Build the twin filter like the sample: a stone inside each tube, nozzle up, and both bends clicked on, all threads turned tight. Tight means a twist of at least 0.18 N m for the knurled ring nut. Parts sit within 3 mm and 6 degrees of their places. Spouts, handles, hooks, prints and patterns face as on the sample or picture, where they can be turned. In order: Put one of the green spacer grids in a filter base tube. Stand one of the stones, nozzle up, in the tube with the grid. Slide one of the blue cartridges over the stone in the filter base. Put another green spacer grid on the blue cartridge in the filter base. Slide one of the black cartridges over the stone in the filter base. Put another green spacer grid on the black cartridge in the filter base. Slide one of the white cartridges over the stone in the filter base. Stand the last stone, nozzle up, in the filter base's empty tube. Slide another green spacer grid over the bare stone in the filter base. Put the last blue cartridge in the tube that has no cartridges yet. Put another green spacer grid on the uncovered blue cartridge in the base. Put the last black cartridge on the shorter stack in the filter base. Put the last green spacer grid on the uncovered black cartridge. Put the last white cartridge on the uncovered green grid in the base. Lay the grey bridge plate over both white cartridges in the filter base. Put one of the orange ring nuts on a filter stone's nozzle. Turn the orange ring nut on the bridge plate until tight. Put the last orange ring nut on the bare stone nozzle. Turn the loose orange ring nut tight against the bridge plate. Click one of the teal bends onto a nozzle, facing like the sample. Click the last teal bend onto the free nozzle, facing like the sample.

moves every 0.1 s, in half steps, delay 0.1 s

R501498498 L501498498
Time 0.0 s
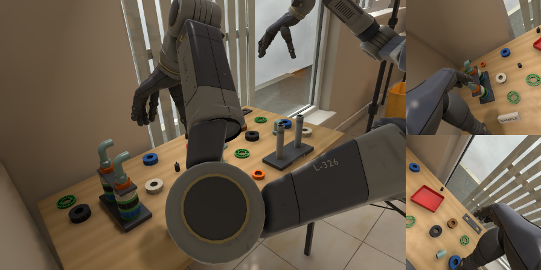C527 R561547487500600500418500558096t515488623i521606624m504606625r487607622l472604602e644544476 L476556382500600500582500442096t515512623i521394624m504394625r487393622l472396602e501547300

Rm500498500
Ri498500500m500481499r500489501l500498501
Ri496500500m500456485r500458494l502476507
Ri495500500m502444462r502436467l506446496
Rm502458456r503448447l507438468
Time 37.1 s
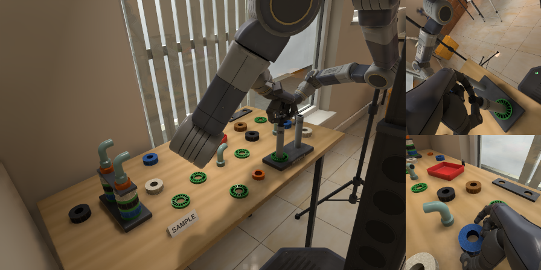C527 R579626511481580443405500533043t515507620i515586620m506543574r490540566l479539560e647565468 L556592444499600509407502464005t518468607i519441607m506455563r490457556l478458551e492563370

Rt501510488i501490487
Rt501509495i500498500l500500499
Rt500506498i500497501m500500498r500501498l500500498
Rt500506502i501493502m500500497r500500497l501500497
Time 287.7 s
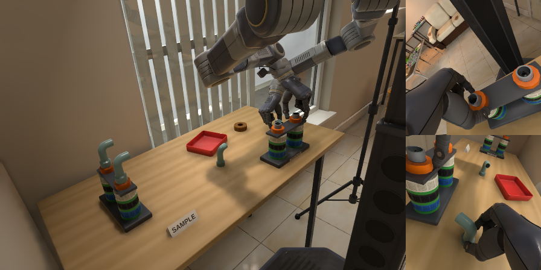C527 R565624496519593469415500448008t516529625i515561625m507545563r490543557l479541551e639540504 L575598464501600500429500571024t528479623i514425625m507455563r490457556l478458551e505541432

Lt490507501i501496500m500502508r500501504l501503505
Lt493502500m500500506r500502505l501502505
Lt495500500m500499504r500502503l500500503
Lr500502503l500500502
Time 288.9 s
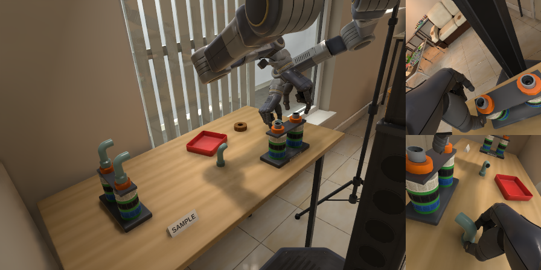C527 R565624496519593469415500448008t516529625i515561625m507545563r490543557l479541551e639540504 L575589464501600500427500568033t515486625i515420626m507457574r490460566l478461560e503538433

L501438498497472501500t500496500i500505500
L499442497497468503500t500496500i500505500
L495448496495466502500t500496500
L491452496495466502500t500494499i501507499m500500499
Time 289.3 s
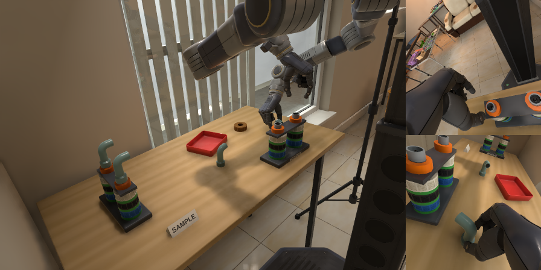C527 R565624496519593469415500448008t516529625i515561625m507545563r490543557l479541551e639540504 L575575464499600497414501550024t515481625i515426626m507457574r490460566l478461560e498534432

L481462494495466502500t500499500i500501500m499500500
L469474491495464502500e460496471
L458486486495464502500t499501500
L450496484496466500500
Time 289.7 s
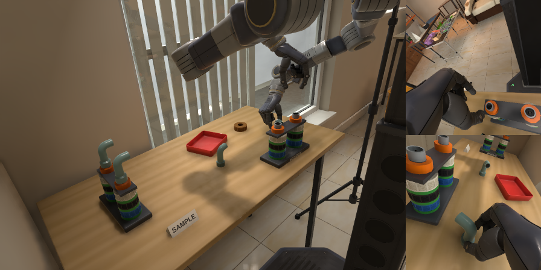C527 R565624496519593469415500448008t516529625i515561625m507545563r490542557l479541551e639540504 L570568463499600493403500525021t515479624i515428625m506457574r490460566l478461560e491533428

R499490497 L446500485496466500500
R500480496 L444500484495466502500
R502462490500496500500 L444500484496466500500
R505444483500490500500 L446498485496466500500e464508438
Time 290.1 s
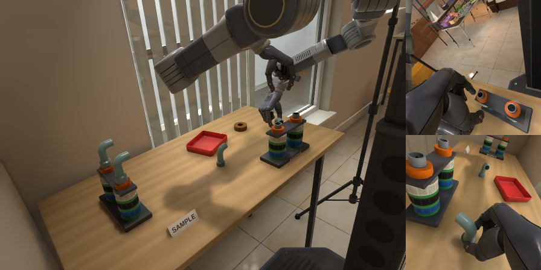C527 R565622496519593469415500448008t516529625i515561625m507545563r490543557l479541551e640539504 L559568460500599490400501502021t515479624i515428626m506457574r490460566l478461560e482536416

R506426472500486500500e512458516 L446498485494466499500e468504438
R507412464500480500500e511450520 L444500484494466499500e474508436
R508406458500476500500t501510497i501492498e507450518 L444500484496466500500
R508404451500474500500t501511497i501491498r500500499e503450519 L444500484496466500500
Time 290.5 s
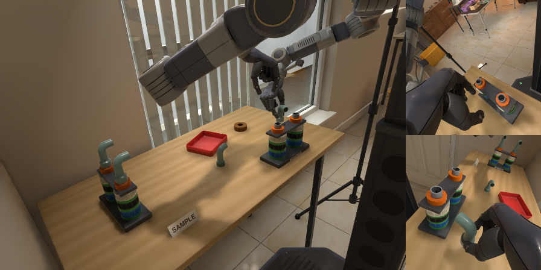C527 R567604489523593472422500437008t516529625i515561625m507545563r490543557l479541551e643530507 L545568457505599486404501472021t515479624i515428626m506457574r490460566l478461560e475538401

R512412444498474499500t501513496i502488496l500501500e497456516 L444500484495466498500
R513428436498474499500t501513496i502486495r500501499e494466513 L446502483495466498500
R516452430500476500500t501515495i503484494m500500499e491478509 L448506484496466498500
R517474427500476500500t501513496i502486496e488490508 L452514485496466498500
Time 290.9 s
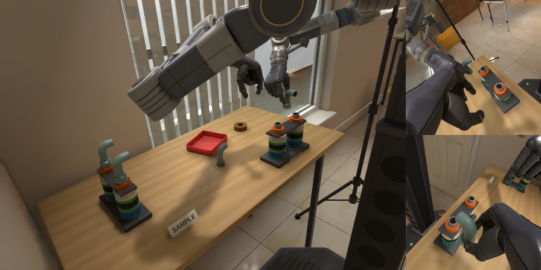C527 R570586477527594478436500423008t516530624i515561625m507545563r490543556l478542551e644520511 L533568454511598484415501447021t515479624i515428626m506457574r490460566l478461560e472541386

R516492435498482499500t501512497i502489497e484500506 L456524487496466498500
R512506448498488499500t501507498i501493498 L459532489497466497500
R507512470 L463538490497464497500
R503512488500498500500t500507498m500500501 L465542489495464496500
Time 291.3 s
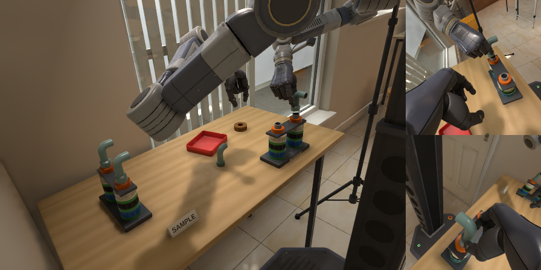C527 R573585464530593481447500415008t516530624i515562626m507545562r490543556l478542551e642519512 L523574451517597486432501426021t515479624i515428626m506457574r490460566l478461560e474546372

R502506495t500508498 L465544489497466497500
L465544489497466497500
L465544489497466497500
L465544489497466497500e535518456
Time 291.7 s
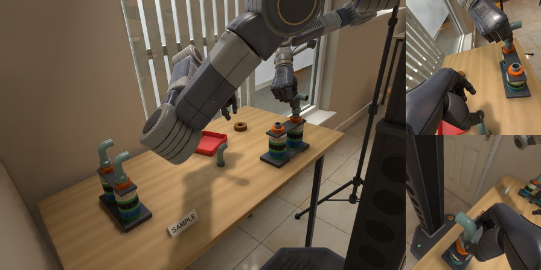C527 R573586464531593481447500415008t516530624i515562626m507545563r490543556l478542551e641520512 L516583449524596488452501412021t515479624i515428626m506457574r490460566l478461560e481552359

R500500500 L465544489499466497500e536516457
L465544489499466497500
L466544487500466496500
L466544487500466496500
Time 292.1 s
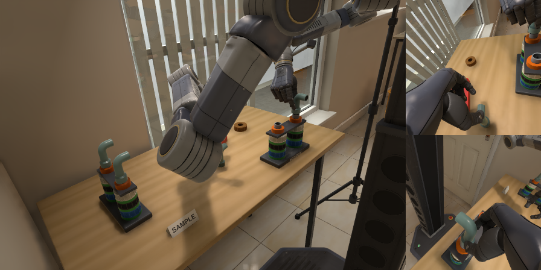C527 R573586464531593481447500415008t516530624i515562626m507545563r490543556l478542551e641520512 L508594447530595495480501402021t515479624i515428626m506457574r490460566l478461560e490557350

L467542490500466496500
L467542490500466496500
L470538489500468496500
L476532489499474497500
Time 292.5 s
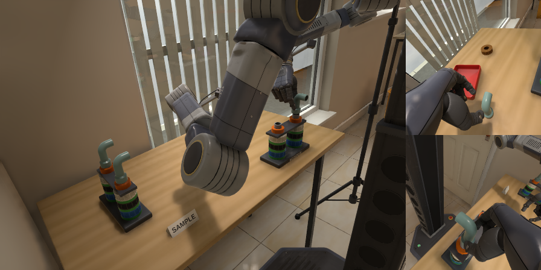C527 R573586464531593481447500415008t516530624i515562626m507545563r490543556l478542551e641520512 L500604445534594503506501400021t515479624i515428626m506457574r490460566l478461560e501561343

L484522493501482498500
L491514496501488498500
L495508498
L499502497
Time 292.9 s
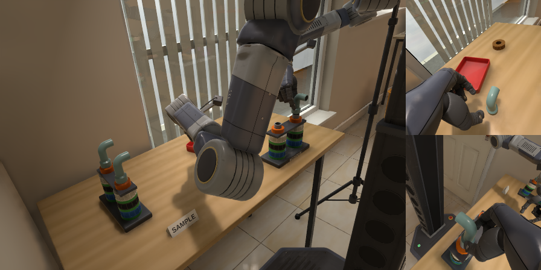C527 R573586464531593481447500415008t516530624i515562626m507545563r490543556l478542551e641520512 L497609445535593508519501402021t515479624i515428626m506457574r490460566l478461560e506563341

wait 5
R503500499 L503498499
hold
L503500499
hold
hold
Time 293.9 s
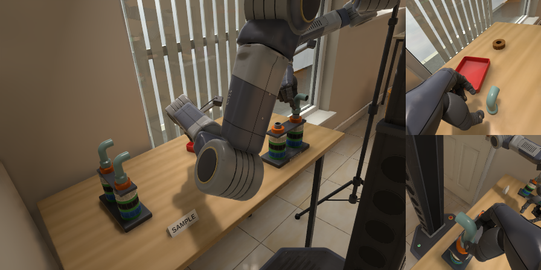C527 R573586464531593481447500415008t516530624i515562626m507545563r490543556l478542551e641520512 L497609445535593507519501402021t515479624i515428626m506457574r490460566l478461560e506563341

R501500498500496500500 L506510501500498500500
R502500501500494500500 L513524501500496500500
R502504501500494500500 L518538504e491494496
R502508501500494500500 L524546504e484492497
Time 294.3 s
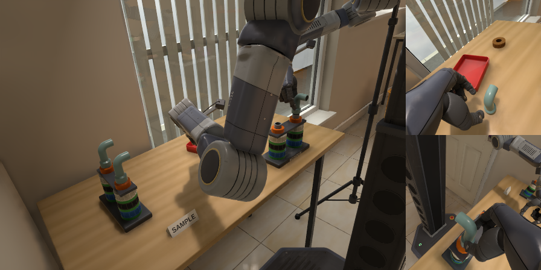C527 R573587464531593482449500414008t516530624i515562626m507545563r490543556l478542551e640521512 L498612445535593508521500402021t515479624i515428626m506457574r490460566l478461560e508563341

R503510499 L525546502e495500502
R501512498 L521540503e496500505
R501512498i501492498 L514528502e488496503
R503510497t501511497i502490497 L509516500e486494502
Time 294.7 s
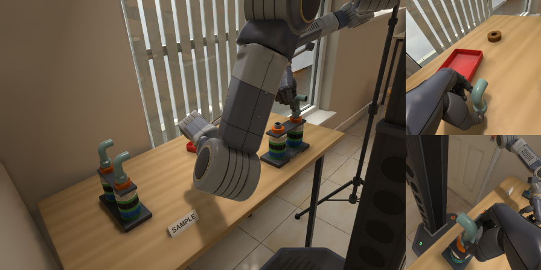C527 R573589464532593482451500413008t516529624i516561625m507545563r490543556l478542551e639522512 L503622446535593508521500402021t515479624i515428626m506457574r490460566l478461560e505562341

R503508499t501512497i502488497 Le491496500
Rt501514496i502486496
Rt500515495i502485495m500500499
Rt500517495i502483494 Lt500496500i499505500
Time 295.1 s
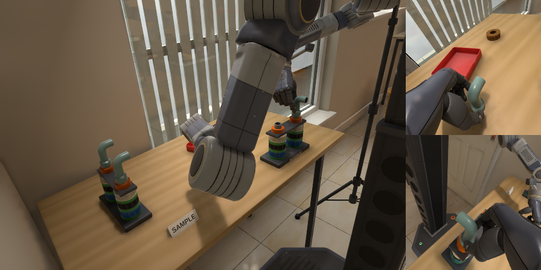C527 R573589464532593482451500413008t517530624i516561625m507545563r490543556l478542551e639522512 L504624446535593508521500402021t515479624i515428626m506457574r490460566l478461560e503561341

Lt500488500i500512500
Ri503484494 Li500513500
Lt500489500i500507499
Lt500501500i500503499
